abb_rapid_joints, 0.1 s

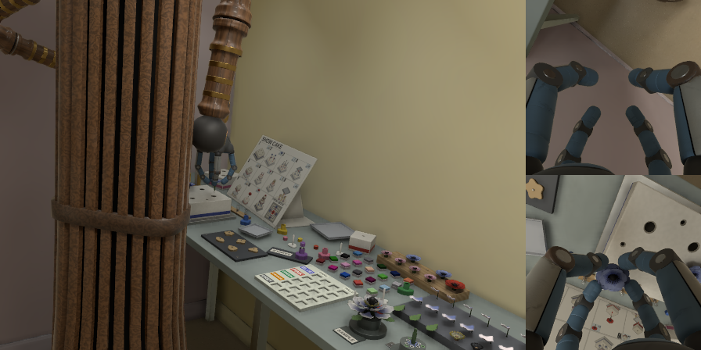R joints 9 -18 -22 118 -7 -100 -13, 386 -131 157, 0 -1 -100, 92 40 -1, 39, tips 0 -22 178, 22 0 178, 0 36 179, -37 0 179. L joints 86 67 -124 112 53 -71 80, 456 424 202, 0 0 -100, -77 -64 0, 60, tips 0 40 179, 40 0 179, 0 -40 178, -39 0 179. Torso joints 685. Base. Camera -1518 -606 709, 96 15 -25, 18 -98 10
T_ROB_R: MoveAbsJ [9.2,-18.5,-21.8,117.6,-7.4,-100.5,-13.3], vmax, fine, tool0;
T_ROB_R: g_MoveTo 39.0;
T_ROB_R: Set_thumb [0.0,-22.2,178.0];
T_ROB_R: Set_index [21.8,0.3,178.4];
T_ROB_R: Set_middle [0.4,36.4,179.0];
T_ROB_R: Set_ring [-37.1,0.2,178.7];
T_ROB_L: MoveAbsJ [86.4,66.6,-124.3,112.4,53.3,-71.0,79.5], vmax, fine, tool0;
T_ROB_L: g_MoveTo 60.2;
T_ROB_L: Set_thumb [0.0,40.2,179.0];
T_ROB_L: Set_index [39.7,0.0,178.8];
T_ROB_L: Set_middle [0.0,-39.6,178.5];
T_ROB_L: Set_ring [-39.3,0.0,179.0];
Set_torso [685.5];
Set_base [0.0,0.0,0.0];

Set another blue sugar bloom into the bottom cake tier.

T_ROB_R: MoveAbsJ [7.1,-16.4,-27.4,115.3,-7.7,-100.5,-7.1], vmax, fine, tool0;
T_ROB_R: g_MoveTo 24.2;
T_ROB_R: Set_thumb [0.0,-19.8,176.9];
T_ROB_R: Set_index [17.8,1.3,176.6];
T_ROB_R: Set_middle [-1.2,29.0,176.6];
T_ROB_R: Set_ring [-30.4,1.1,176.4];
T_ROB_L: g_MoveTo 60.6;
T_ROB_L: Set_thumb [0.0,40.1,179.0];
T_ROB_L: Set_index [39.4,0.0,178.9];
T_ROB_L: Set_middle [0.0,-40.2,178.8];
T_ROB_L: Set_ring [-40.2,0.0,178.9];
